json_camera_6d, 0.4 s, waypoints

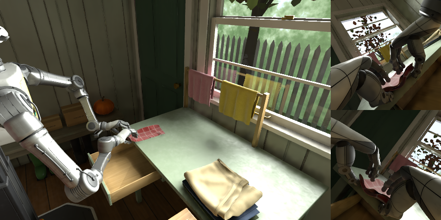R -222 190 1323, 40 45 80, 46 -85 25, 31, tips 15 26 134, 25 73 136, 6 74 135, -11 74 131. L -266 160 1378, 73 58 37, -68 68 29, 26, tips 15 -30 134, 25 -71 136, 6 -73 135, -12 -71 132. Base. Camera 1598, -2 -89 -46
{"right": {"position": [-0.222, 0.190, 1.323], "rotation": [-0.794, -0.264, 0.548, 0.458, -0.852, 0.253], "gripper": 0.031, "thumb": [0.015, 0.026, 0.134], "index": [0.025, 0.073, 0.136], "middle": [0.006, 0.074, 0.135], "ring": [-0.011, 0.074, 0.131]}, "left": {"position": [-0.266, 0.160, 1.378], "rotation": [0.081, 0.460, -0.884, -0.678, 0.676, 0.290], "gripper": 0.026, "thumb": [0.015, -0.030, 0.134], "index": [0.025, -0.071, 0.136], "middle": [0.006, -0.073, 0.135], "ring": [-0.012, -0.071, 0.132]}, "base": [0.000, 0.000, 0.000]}

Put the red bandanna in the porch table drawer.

{"right": {"position": [-0.225, 0.191, 1.319], "rotation": [-0.793, -0.264, 0.548, 0.458, -0.853, 0.252], "gripper": 0.017, "thumb": [0.016, 0.033, 0.134], "index": [0.025, 0.065, 0.136], "middle": [0.006, 0.065, 0.135], "ring": [-0.011, 0.066, 0.131]}, "left": {"position": [-0.269, 0.160, 1.378], "rotation": [0.081, 0.460, -0.884, -0.678, 0.676, 0.290], "gripper": 0.013, "thumb": [0.017, -0.036, 0.134], "index": [0.025, -0.064, 0.136], "middle": [0.006, -0.064, 0.135], "ring": [-0.012, -0.065, 0.132]}, "base": [0.000, 0.000, 0.000]}
